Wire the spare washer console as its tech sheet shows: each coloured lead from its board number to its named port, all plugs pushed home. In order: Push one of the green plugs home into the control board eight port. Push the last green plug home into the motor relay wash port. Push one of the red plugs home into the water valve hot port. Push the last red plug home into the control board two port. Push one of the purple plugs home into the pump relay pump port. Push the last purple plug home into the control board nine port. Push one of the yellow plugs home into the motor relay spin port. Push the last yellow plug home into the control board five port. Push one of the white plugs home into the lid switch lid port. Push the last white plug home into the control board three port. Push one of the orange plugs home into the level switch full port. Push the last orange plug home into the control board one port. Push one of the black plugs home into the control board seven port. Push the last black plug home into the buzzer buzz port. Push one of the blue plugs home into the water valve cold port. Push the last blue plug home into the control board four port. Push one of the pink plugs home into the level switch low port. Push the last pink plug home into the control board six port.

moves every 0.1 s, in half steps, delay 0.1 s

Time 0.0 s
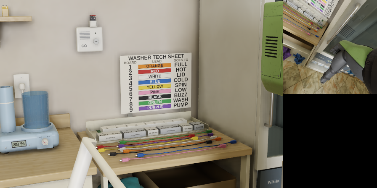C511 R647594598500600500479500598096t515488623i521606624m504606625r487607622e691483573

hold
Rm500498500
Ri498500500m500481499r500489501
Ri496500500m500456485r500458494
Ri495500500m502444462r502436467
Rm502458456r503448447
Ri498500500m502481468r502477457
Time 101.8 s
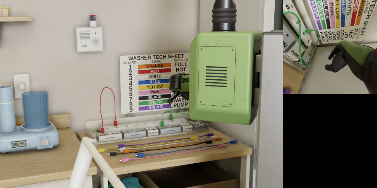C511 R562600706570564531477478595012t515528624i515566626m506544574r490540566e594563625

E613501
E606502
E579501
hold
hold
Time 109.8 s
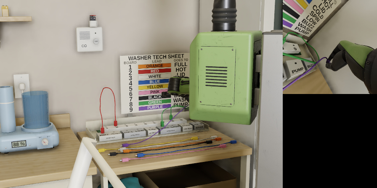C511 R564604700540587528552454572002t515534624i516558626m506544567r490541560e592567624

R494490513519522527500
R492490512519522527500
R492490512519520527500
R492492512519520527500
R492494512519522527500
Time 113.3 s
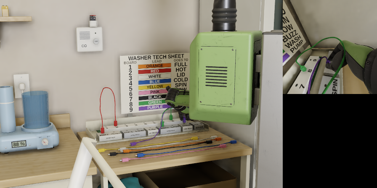C511 R551623711485576563597501523002t515533624i516557625m506544566r490542559e581579620

hold
Rt500508498i501493498
Rt500509498i501492498m500500499
R500502500t501512496i502488496r500500499
R500506500500498500500t502521492i504479491
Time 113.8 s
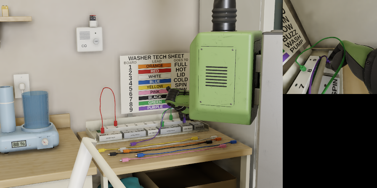C511 R551623711485576563597501523002t516533624i516557626m506544566r490542559e581579619

R500510500t503532486i506469483m500500499
R502510501500496500500t503534484i507467481m500501498r500500499
R502512501i507467481r500501498
hold
Rm500500499
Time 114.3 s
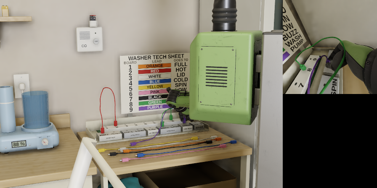C511 R551624711483576563597501525001t516535624i516556625m506545564r490543556e581579619

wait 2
R501514498498498499500
R501518498498496499500
R501520496498496499500
R502518499498496499500
R501514504498496499500
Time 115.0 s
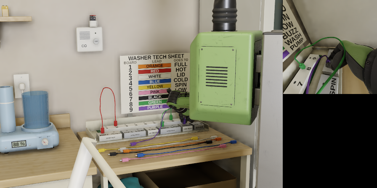C511 R551626711482576563596501527001t516535624i517556625m506545563r490543556e582580619

R500514506498496499500
hold
R502514501
hold
hold
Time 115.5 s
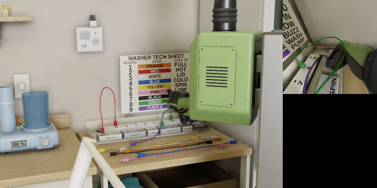C511 R550626711481576563596500529001t516535624i516556625m506545563r490543556e582580619

R499508502498502499500t502526489i505474487
R499502502t500509498i501491497
R498498501498502499500t500499500i500501500
R498494499500504500500t500498500i500502500
R500480485500512500500t501497500i500503500
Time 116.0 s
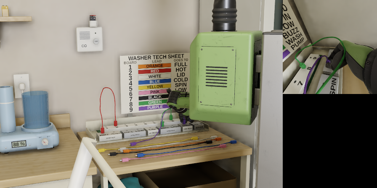C511 R550625711482576562596500527003t515533624i516558626m506545563r490543556e582580619

R505464468501522498500t501496500i500503500
R508446452501530496500t500494500i499508500m500498503r500498504
R511434445501536496500t499497500i499507500m500499504r500499505
R500424444505530497500i499504500m500499508r500499505
R488422450506520500500r500499505
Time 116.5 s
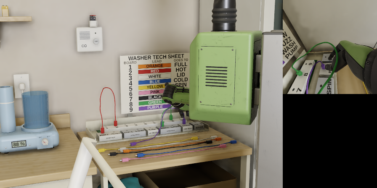C511 R552614701499576565600498505012t515527624i515566626m506544566r490542560e582578620

R468436474510496503500m500501504r500499505
R450454499511476505500m500500502r500499504
R444468512511464505500m500500502
R441470516511462505500
R439470515511462505500m500500502
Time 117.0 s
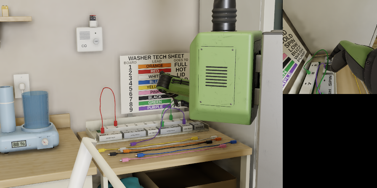C511 R542600699487569571598500517012t515528624i515566626m507543573r490540566e584575622

R437472514511462505500
R436472512511462505500
R436472512512462508500
R434474509512462508500
R434474509511462505500
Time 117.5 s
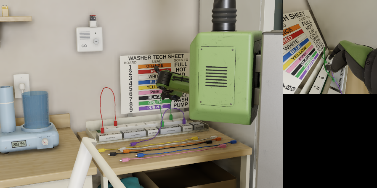C511 R524592702460561569587502549012t515528624i515566626m507543574r490540566e586573622

R433474507511462505500
R435472507513464506500
R438472504515464507500
R441470503515464507500
R444470500517464507500
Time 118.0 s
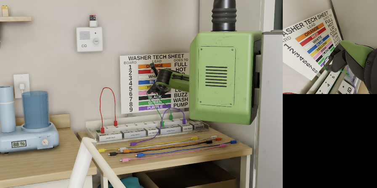C511 R507585703436551558567498575011t515528624i515566626m507543574r490540566e585572623

R448468501517464507500
R452466498517464505500
R459462496519466506500
R467460492520466504500
R472456489520466504500
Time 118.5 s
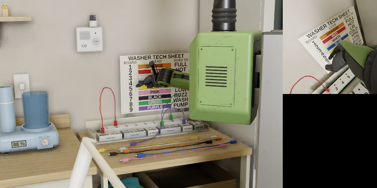C511 R494576702418540542541488591011t515528624i515566626m507543574r490540566e587569624

R478450489520466502500
R485446487519466499500
R492438485520466498500
R493432483516466494500
R493438483513472491500
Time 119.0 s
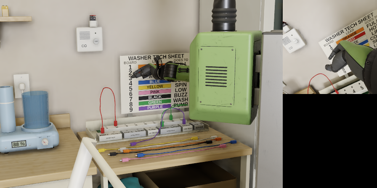C511 R489562698409535522512472595011t515528624i515566626m507543574r490540566e594552629

R494454486509480492500
R494474492504490495500
hold
hold
R500500500
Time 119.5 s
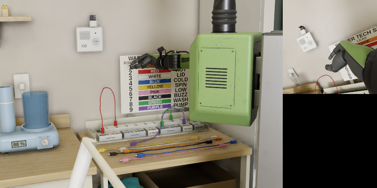C511 R488554696408538512499467594011t515528624i515566626m507543574r490540566e596542630

hold
R500502500
R500510500e500512500
R500522500e500524500
R498536499e500538500
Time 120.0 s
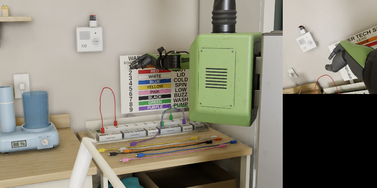C511 R488555696408538513499467594011t515528624i515566626m507543574r490540566e596544630

R500546500e500548500
R500552500e500556500
R500546500e500550500
R498540499e500542500
R498540499e500542500
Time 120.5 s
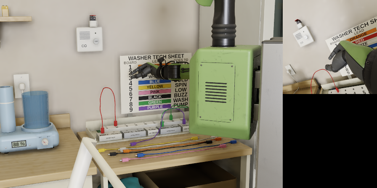C511 R488567696408538513499467594011t515528624i515566626m507543574r490540566e596557630

R498544499e500544500
R500548500e500548500
R500544500e500544500
R500540500e500540500
R500540500e500540500
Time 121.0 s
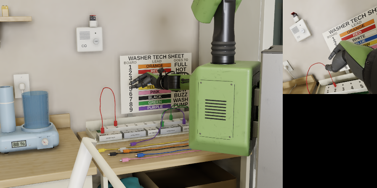C511 R488578696408538513499467594011t515528624i515566626m507543574r490540566e596568630

R498538499e500540500
R498542499e500542500
R498544499e500544500
R500546500e500546500
R500540500e500540500
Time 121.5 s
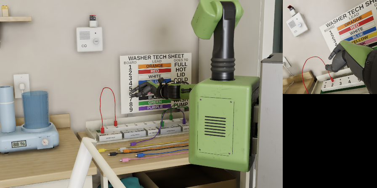C511 R488590696408537513499467594011t515528624i515566626m507543574r490540566e596579630

R500536500e500538500
R498532499e500534500
R498528499e501526502
R500520500e501516504
R500508500
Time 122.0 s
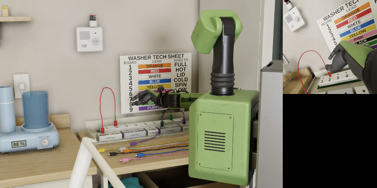C511 R488598696408537513499467594011t515528624i515566626m507543574r490540566e596587630

hold
hold
hold
R498500499500498500500
R496502493501492498500
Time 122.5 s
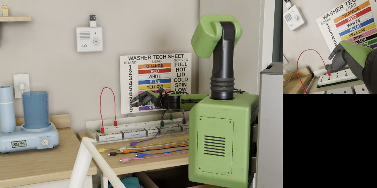C511 R488599696408538512499467594011t515528624i515566626m507543574r490540566e596587630

R494502486499484498500
R490506476494474494500
R491510468490468491500
R491508462490464491500
R495504461490464491500
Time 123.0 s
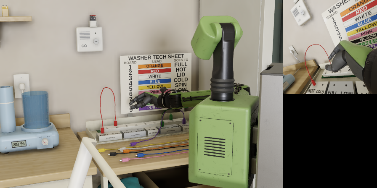C511 R486600688410542489476472593011t515528624i515566626m507543574r490540566e596578631

R500510460489466488500
R502516459487466488500
R510534453484466491500
R519554449481468492500
R528574450479472494500
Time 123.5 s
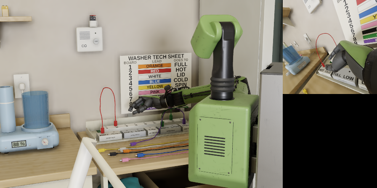C511 R488607676422546458447487584011t515528624i515566626m507543574r490540566e594573631

R532584451479478494500
R528586456489484488500
R522580463499488481500
R511558476506492479500
R505534489510496482500
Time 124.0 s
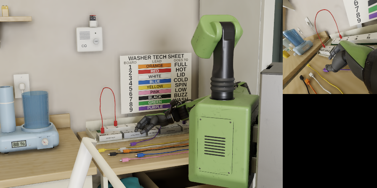C511 R495628665434551445436500577011t515528624i515566626m507543574r490540566e595577631

R501516498
hold
R500500500501500498500
hold
hold
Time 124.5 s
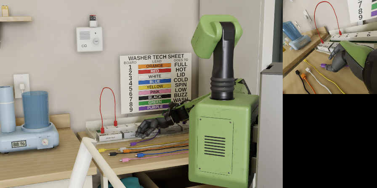C511 R495630665437556446435501576011t515528624i515566626m507543574r490540566e594575632

hold
hold
R495504494498504506500
R489510488498508506500
R479516479506508494500
R472516475517504480500
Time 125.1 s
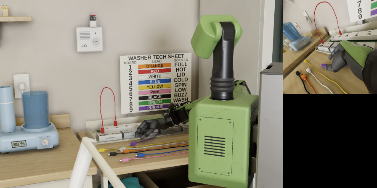C511 R494631664434554448438500578011t515528624i515566626m507543574r490540566e594576632

R472518477520500475500
R479518481518500476500
R488514490513500483500
R495508496509500490500
hold
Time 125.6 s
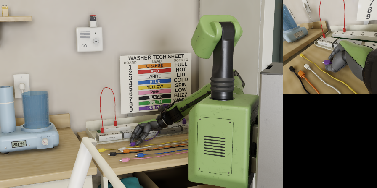C511 R489636660445572457438500579011t516528624i515566626m507543574r490540566e586565633

R499504498501500498500
hold
hold
R501504498t499505500i500494500
hold
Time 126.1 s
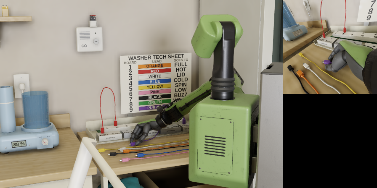C511 R489636660446573458439499579011t516528624i515565626m507543574r490540566e586564633

Ri500493500
Rt499505500i501492499
Rt499505500i501492499
Ri501492500
Rt499503499i501495499
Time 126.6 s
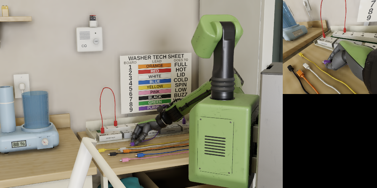C511 R489636660446573458438499579002t516534625i516558627m507543574r490540566e586564633

Rt499507497i501491496m500500498r500500498
Rt500512495i502488494m500500497r500500497
Ri502488495m500500497
Rm500500497r500500497
Rt499512497m500500497r500500497
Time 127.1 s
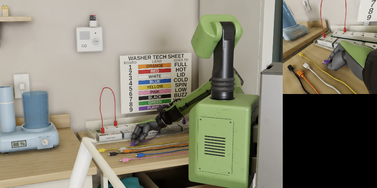C511 R489636660446573458438500579001t517534624i516557625m507544571r490540563e586564633

hold
Rm500500497r500500497
hold
R500500500m500500497r500501497
R500498500499500502500
R500492500496500505500m500500497r500501498
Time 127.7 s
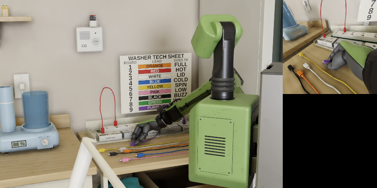C511 R489636660446573458438500579001t517534624i517557625m507544566r490541558e586564633

R500484500493500510500t500510497i501490497r500501498
R501472502490498514500t500507498i500493498m500501498r500501499
R503462505486498519500t501505498i501494498m500501500r500501501
R498446520492498520500i501494498m500500502r500500502
R495426538504500522500
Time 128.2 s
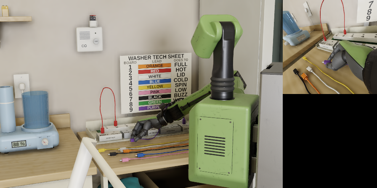C511 R488629660439563452437499578002t515533624i516557626m507545564r490543557e591569632

R492416554519502520500t501506499r500499502
R492416560530504518500
R497428560536506513500t501507498m500500501
R499436558538510512500
R502444555538512512500
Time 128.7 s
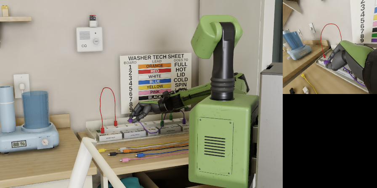C511 R487609675429562467441473576002t516534624i516557626m507544566r490542559e593569632

R506454550536514511500
R507462546535516509500
R508468544536516507500
R508474542536518505500
R510482543534520504500
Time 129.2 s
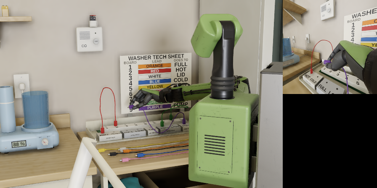C511 R488599689422562497454445570002t516534624i516558626m507544567r490542559e595575631

R510486543533522502500
R509488540532522499500
R509490538532524497500
R510492536530526497500
R510490536529528494500
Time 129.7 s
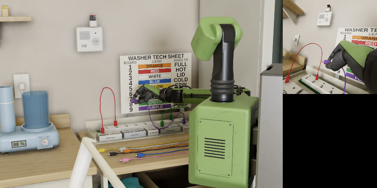C511 R491595701425558530466426559002t516534624i516558626m507544567r490542559e595587631

R510494535526528491500
R510496535525530487500
R510496535522530484500
R509496532518530481500
R510496530515530477500
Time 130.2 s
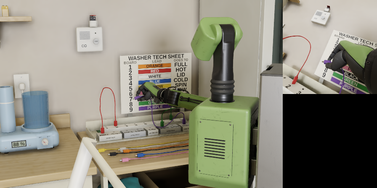C511 R495594711443556560472418549002t516534624i516558626m507544567r490542559e589599630

R510500528513530477500i501493498
R512498529510528474500i501494499
R515496527506528473500i501493498
R515496526503526470500i501494498
R520496525499524468500t501505499i501493498
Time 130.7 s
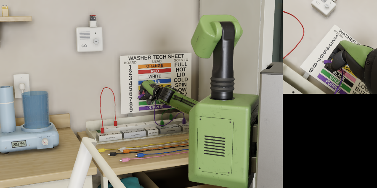C511 R499594719473559576466421550002t516534624i516558626m507544567r490542559e577608630

R524498524496522465500t500507499i501493498
R530496524494522465500t500506499i501494498m500500499
R535496523490520465500i501493498
R541498525488518465500i501494498
R547500525487516467500m500500501
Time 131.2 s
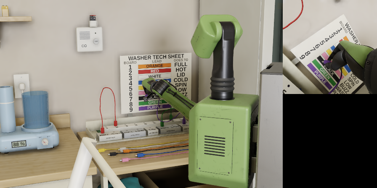C511 R507594725507567574455436562002t516534625i516557626m507544566r490542559e565607631

R554502523485514466500
R558502522483512466500
R562502523481510467500
R566504522479510466500
R573506522479506466500t500508498i501492498m500500499
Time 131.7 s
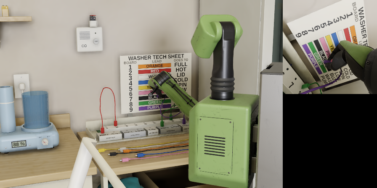C511 R522595731535571561447462575002t516534625i516558626m507544567r490542559e559601633

R575508523476504468500t500509497i501491497m500500498r500501499
R575516521476502468500t500508498i501492498
R573530520476498470500t500506498i501493498
R560556516480498475500t500507498i501492498
R536584511488502486500t499506499m500500501
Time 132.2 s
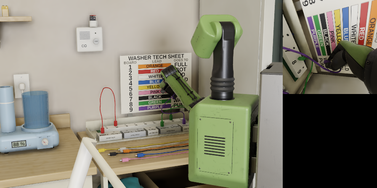C511 R542600736556569545441494581002t516534624i516558626m507544565r490543558e558594634

R515594505494504492500r500499501
R504580501
R500548500500502500500t500508498
R501522498i501492498
hold
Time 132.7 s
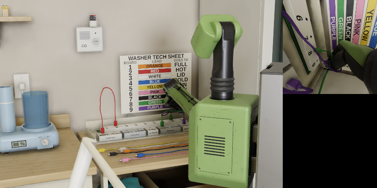C511 R546618737561568541443501582002t516533625i516557626m507544566r490542559e560599633

R498498499
hold
hold
hold
hold
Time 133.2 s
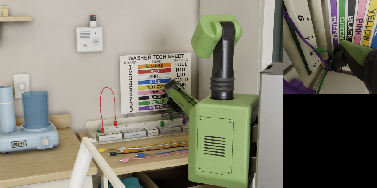C511 R545618737560568541443501582002t516533625i516557627m507544566r490542559e560599633

R499506498
R497514497502500501500
R496518499
R498518499
R500514500
R500512500
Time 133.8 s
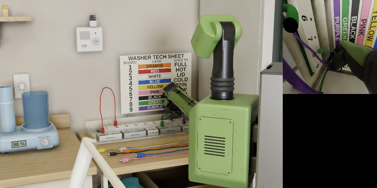C511 R545622737560568542443500582002t516533625i516557627m507544566r490542559e560601633

R500510500
R500508500
Rt501509498i502490497
R502506501t501510497i502489496
Rt501511497i502488496m500500499r500501499
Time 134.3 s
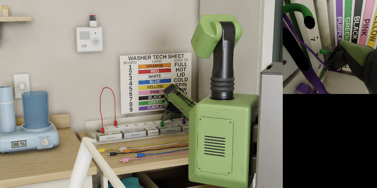C511 R545623737560568542443499582002t515534625i516557627m507544566r490542559e560602632

Rt501512497i502487496m500500498r500501498
Rt501513496i502486495
Rt502514496i503484495m500501498r500501498
hold
hold
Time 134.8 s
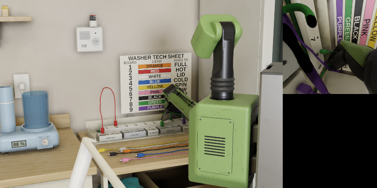C511 R545623737560568542443499582001t514534625i516557627m507545564r490543557e560602632

R504510501500502500500t503523492i504476490r500499500
R504516499t504534484i506465481m500499501
R504518499t505537482i507462478m499500500
R506520500
Rm500500499r500501499
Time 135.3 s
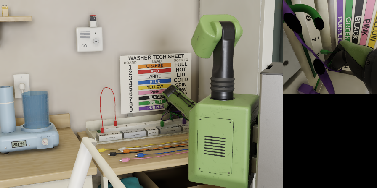C511 R545624737560568542444498583000t512536624i516557627m506545564r490542557e561603632

hold
R506516500
hold
R506516500496502499500
R508520500
R510524501
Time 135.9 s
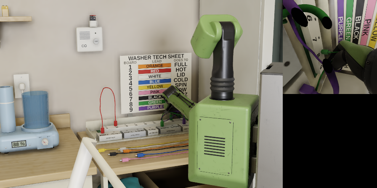C511 R545624737560568542444498583000t512537624i516558627m507545563r490543556e561603632

R513528500
R513528500496504499500
R509526498
R505524497
hold
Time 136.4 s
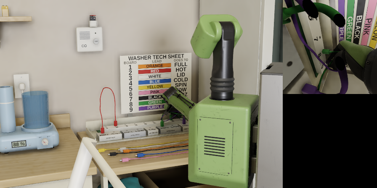C511 R545625736560568542445497583000t508540623i516560627m507545563r490543556e562604632

R510522503
hold
hold
hold
hold
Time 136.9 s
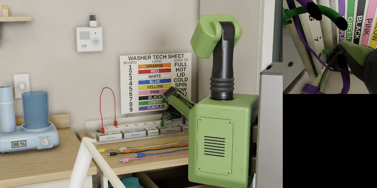C511 R545626736560568542444497583000t508540623i516560627m507545563r490543556e562604632

hold
R512524502
R515528500
R516530501
R516530501494504498500
R513530500
R509528497
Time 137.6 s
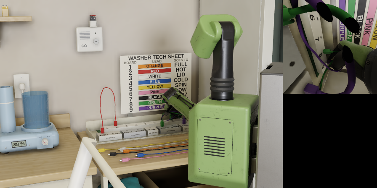C511 R545626736560568542445497583000t506542622i516561627m507545563r490543556e562604632

R511528499
hold
R514526502
hold
hold
